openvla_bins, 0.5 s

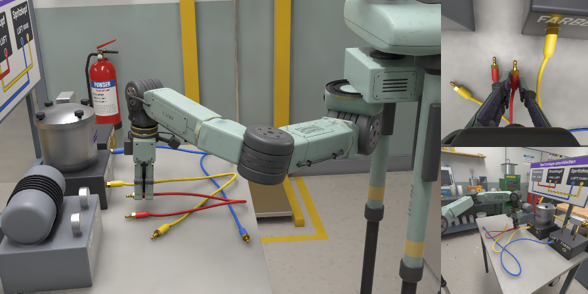R -188 106 1333, -6 93 37, -14 -38 92, 15. Base. Camera 1503, -3 -92 -38

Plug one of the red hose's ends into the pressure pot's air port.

118 86 150 129 132 129 0 128 128 128
